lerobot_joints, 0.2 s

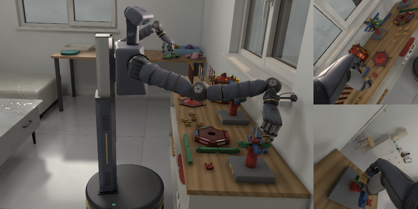R joints 73 39 -23 33 -6 -103 64, 562 -649 175, -20 3 -98, -17 -99 0, 16, tips 15 25 124, 15 67 125, 7 45 62, -10 43 55, -22 42 50. L joints 101 104 -66 121 115 -84 -11, 339 399 331, 0 0 -100, -83 56 0, 21, tips 15 -22 124, 15 -72 125, 7 -44 74, -10 -40 66, -22 -39 59. Torso joints 618. Base. Camera -74 -1596 694, 16 92 -35, 99 -16 3
{"right_j1.pos": 73.0, "right_j2.pos": 38.7, "right_j3.pos": -22.5, "right_j4.pos": 32.6, "right_j5.pos": -6.2, "right_j6.pos": -102.6, "right_j7.pos": 63.9, "right_grip.pos": 17, "right_thumb_x.pos": 15.3, "right_thumb_y.pos": 24.9, "right_thumb_z.pos": 124.3, "right_index_x.pos": 14.7, "right_index_y.pos": 67.0, "right_index_z.pos": 125.0, "right_middle_x.pos": 6.7, "right_middle_y.pos": 44.6, "right_middle_z.pos": 62.4, "right_ring_x.pos": -10.4, "right_ring_y.pos": 43.4, "right_ring_z.pos": 55.4, "right_little_x.pos": -22.0, "right_little_y.pos": 41.7, "right_little_z.pos": 50.4, "left_j1.pos": 100.9, "left_j2.pos": 103.8, "left_j3.pos": -66.3, "left_j4.pos": 121.2, "left_j5.pos": 114.7, "left_j6.pos": -84.2, "left_j7.pos": -10.6, "left_grip.pos": 22, "left_thumb_x.pos": 14.9, "left_thumb_y.pos": -21.9, "left_thumb_z.pos": 124.3, "left_index_x.pos": 15.2, "left_index_y.pos": -71.8, "left_index_z.pos": 125.0, "left_middle_x.pos": 6.6, "left_middle_y.pos": -43.8, "left_middle_z.pos": 73.7, "left_ring_x.pos": -10.0, "left_ring_y.pos": -40.2, "left_ring_z.pos": 65.9, "left_little_x.pos": -21.6, "left_little_y.pos": -39.4, "left_little_z.pos": 59.3, "t1.pos": 618.2, "forward.pos": 0.0, "left.pos": 0.0, "turn_left.pos": 0.0}

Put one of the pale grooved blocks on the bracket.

{"right_j1.pos": 72.4, "right_j2.pos": 38.7, "right_j3.pos": -22.3, "right_j4.pos": 32.8, "right_j5.pos": -6.1, "right_j6.pos": -102.4, "right_j7.pos": 64.2, "right_grip.pos": 0, "right_thumb_x.pos": 16.3, "right_thumb_y.pos": 36.0, "right_thumb_z.pos": 122.0, "right_index_x.pos": 16.4, "right_index_y.pos": 57.1, "right_index_z.pos": 122.5, "right_middle_x.pos": 6.7, "right_middle_y.pos": 44.7, "right_middle_z.pos": 62.4, "right_ring_x.pos": -10.6, "right_ring_y.pos": 43.7, "right_ring_z.pos": 55.1, "right_little_x.pos": -21.3, "right_little_y.pos": 40.8, "right_little_z.pos": 51.0, "left_j1.pos": 100.9, "left_j2.pos": 103.8, "left_j3.pos": -66.3, "left_j4.pos": 121.3, "left_j5.pos": 114.8, "left_j6.pos": -84.2, "left_j7.pos": -10.6, "left_grip.pos": 21, "left_thumb_x.pos": 15.0, "left_thumb_y.pos": -21.2, "left_thumb_z.pos": 124.1, "left_index_x.pos": 15.0, "left_index_y.pos": -71.9, "left_index_z.pos": 125.3, "left_middle_x.pos": 6.6, "left_middle_y.pos": -43.5, "left_middle_z.pos": 73.4, "left_ring_x.pos": -10.0, "left_ring_y.pos": -40.2, "left_ring_z.pos": 65.8, "left_little_x.pos": -21.4, "left_little_y.pos": -39.3, "left_little_z.pos": 59.0, "t1.pos": 618.2, "forward.pos": 0.0, "left.pos": 0.0, "turn_left.pos": 0.0}
